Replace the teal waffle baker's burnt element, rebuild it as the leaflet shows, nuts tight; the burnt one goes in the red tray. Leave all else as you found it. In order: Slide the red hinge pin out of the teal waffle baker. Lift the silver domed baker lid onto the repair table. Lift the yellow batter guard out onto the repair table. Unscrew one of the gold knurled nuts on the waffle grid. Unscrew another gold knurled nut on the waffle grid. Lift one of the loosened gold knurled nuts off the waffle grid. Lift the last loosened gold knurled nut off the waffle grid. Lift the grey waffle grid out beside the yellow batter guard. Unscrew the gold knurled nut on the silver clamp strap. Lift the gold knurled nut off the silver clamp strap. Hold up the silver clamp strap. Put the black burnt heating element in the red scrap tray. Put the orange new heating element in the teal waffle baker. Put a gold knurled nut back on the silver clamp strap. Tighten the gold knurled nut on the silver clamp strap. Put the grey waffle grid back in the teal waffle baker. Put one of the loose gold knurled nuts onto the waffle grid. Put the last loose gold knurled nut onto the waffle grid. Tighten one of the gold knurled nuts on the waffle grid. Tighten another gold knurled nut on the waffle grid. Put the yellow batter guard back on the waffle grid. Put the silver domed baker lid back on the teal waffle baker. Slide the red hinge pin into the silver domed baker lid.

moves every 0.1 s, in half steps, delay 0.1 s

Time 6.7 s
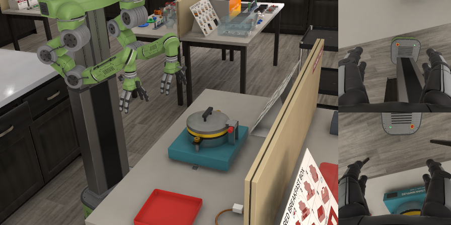C528 R447724696500600500565500576126t518426647i518574647m482574647r482426647e377689713 L496724739500600500435500424126t518574647i518426647m482426647r482574647e445688790

hold
R499494502 L499494502
R499480502e500482500 L499480502e500482500
R500464500e500464500 L499464502e500466500
R500450500e500452500 L500450500e501456498
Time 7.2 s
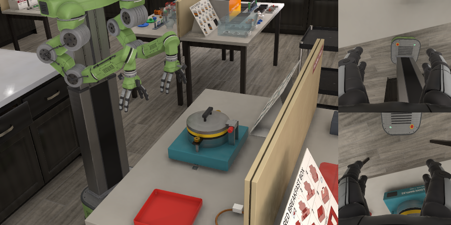C528 R447721696500600500565500576126t518426647i518574647m482574647r482426647e377688713 L496721739500600500435500424126t518574647i518426647m482426647r482574647e445686790

R497448500e500448500 L500448500e503454497
R499452502e500452500 L500450500e501454498
R499456502e500456500 L497454500e500456500
R500462500e500464500 L497464500e497456503
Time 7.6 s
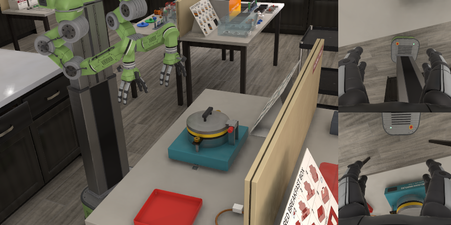C528 R447712696500600500565500576126t518426647i518574647m482574647r482426647e377677713 L496712739500600500435500424126t518574647i518426647m482426647r482574647e445676790

R498476499e500476500 L499478502e497470503
hold
R499500502
hold
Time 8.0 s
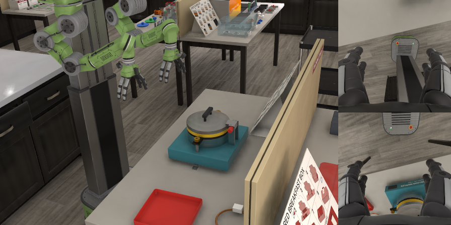C528 R447707696500600500565500576126t518426647i518574647m482574647r482426647e377672713 L496707740500600500435500424126t518574647i518426647m482426647r482574647e445670790

hold
R500500500 L500500500500498500500t500499500i500501500m500501500r500499500
R507500495500494500500t500506500i500494500m500494500r500506500 L506500499500490500500t500494500i500506500m500506500r500494500
R520500488500484500500t500512500i500489500m500489500r500511500 L515502497500476500500t500488500i500512500m500512500r500488500
R542502478500468500500t500511500i500489500m500489500r500511500 L532506496500452500500t500489500i500512500m500512500r500488500
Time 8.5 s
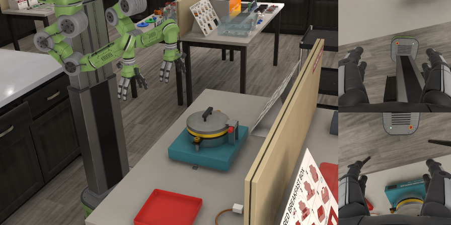C528 R447707696500600500564500577126t518426647i518574647m482574647r482426647e378672713 L496707739500600500436500423126t518573647i518427647m482427647r482573647e445671790

R561504467500454500500t500509499i500489499m500489499r500511499 L549510494500430500500t500491500i500511500m500511500r500489500
R578506456498442499500t500506500i500489500m500489500r500511500e579502477 L563514493500410500500t500494500i500511500m500511500r500489500e521510481
R589508449500432497500t500505500i500489500m500489500r500511500 L570516491500398500500t500495500i500511500m500511500r500489500
R594506446500428497500t500506500i500488500m500488500r500512500 L573516488501394498500t500495500i500509500m500509500r500491500
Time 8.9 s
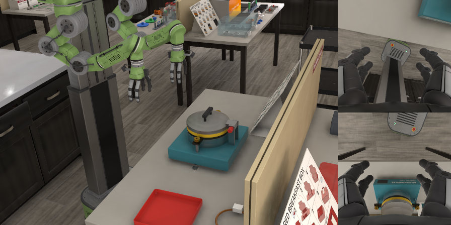C528 R459708689499600500537500593100t518441647i518557647m482557647r482443647e390671709 L506709738500600500480500402100t518559647i518443647m482443647r482557647e451673785

R597506446500426497500t500507500i500489500m500489500r500511500e595496464 L571514489500394497500t500493500i500504500m500504500r500496500e532516477
R596506447500426497500t500508500i500489500m500489500r500511500 L565512491500404497500t500492500i500503500m500503500r500497500
R593504447500426497500t500508500i500488500m500488500r500512500 L555510494498418499500t500493500i500515499m500515499r500484499
R593504447498428496500t500508500i500495500m500495500r500505500 L538506495498442499500t500502500i500501500m500501500r500499500
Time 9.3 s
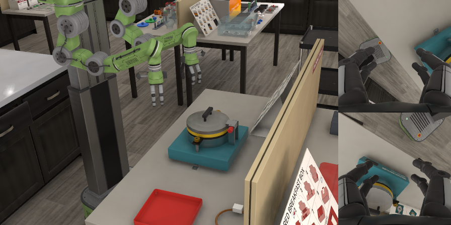C528 R479710678498600501485499599079t518449647i518544647m482544647r482456647e410669702 L521713736499600500553501415084t518551647i518451647m482451647r482549647e461674778

R592506446498428496500t500509500i500495500m500495500r500505500 L520504498500464497500t500499500e515500492
R581504453498434496500t500509500i500497500m500497500r500503500 L507500501501482498500r500507500
R568502463499446494500t500500499i500498500m500498500r500502500
R547502474499462494500t500510498i500482496m500482496r500518496
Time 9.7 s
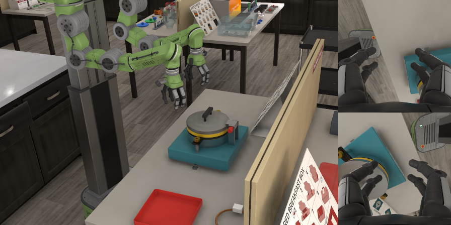C528 R499712667498600501438498579061t518460647i518537647m482537647r482463647e429663694 L527714735500600500576501435080t518549647i518453647m482453647r482547647e466675775

R528500482498476496500t500502500i500499500m500499500r500501500
R512500492498488496500t500508499i500491498m500491498r500509498
Rt500500501i500508501m500508501r500492501 L497498500
R497498500
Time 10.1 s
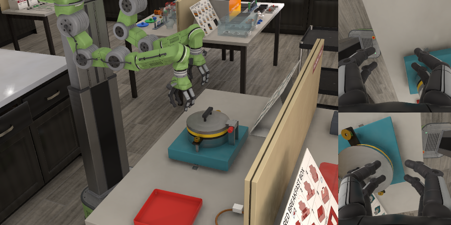C528 R506712663499600501424499565048t518465646i518529646m482529646r482471646e435660691 L527714735500600501576500435080t518548647i518452647m482452647r482548647e465675775

Ri500507501m500507501
Rr500497501
hold
L497498500
